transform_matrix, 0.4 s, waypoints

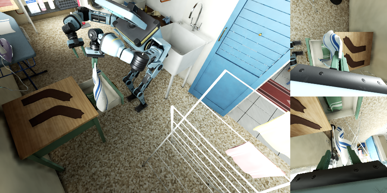R 547 -89 1044, 6 76 -64, -100 1 -8, 51. L 546 143 1107, 33 17 -93, 92 -25 29, 3. Base. Camera 796 889 1806, -43 -40 -81, -77 63 10
right matrix: 0.057 -0.997 0.057 0.547 -0.645 0.007 0.764 -0.089 -0.762 -0.080 -0.643 1.044; gripper: 0.051
left matrix: 0.185 0.925 0.333 0.546 0.953 -0.252 0.171 0.143 0.242 0.286 -0.927 1.107; gripper: 0.003
base: 0.000 0.000 0.000

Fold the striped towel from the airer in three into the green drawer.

right matrix: 0.057 -0.997 0.057 0.547 -0.645 0.007 0.764 -0.089 -0.762 -0.080 -0.643 1.045
left matrix: -0.050 0.946 0.320 0.544 0.990 0.003 0.143 0.131 0.134 0.324 -0.936 1.109; gripper: 0.000
